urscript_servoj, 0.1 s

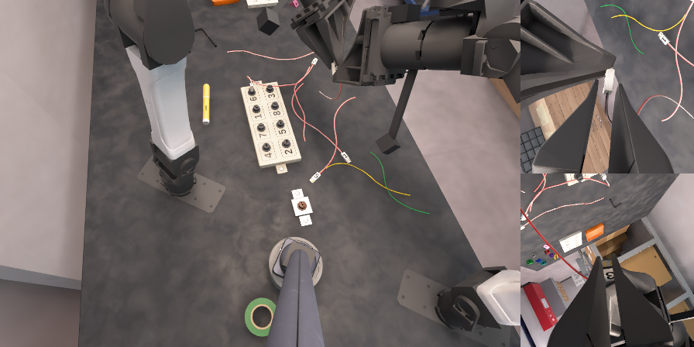R joints 52 -6 101 31 78 16, 274 55 233, 32 75 -57, -74 58 34, 10. L joints 19 10 78 83 42 10, 294 79 245, -15 -74 -66, 16 64 -75, 17. Camera -105 25 593, 40 19 -90, 43 -90 0
servoj([0.9142, -0.0973, 1.7541, 0.5396, 1.3644, 0.2809]) # right
rq_move(222) # right
servoj([0.3345, 0.1743, 1.3698, 1.4485, 0.7286, 0.1734]) # left
rq_move(198) # left

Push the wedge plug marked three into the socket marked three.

rq_move(255) # right
servoj([0.3470, 0.1744, 1.3806, 1.4191, 0.7312, 0.1917]) # left
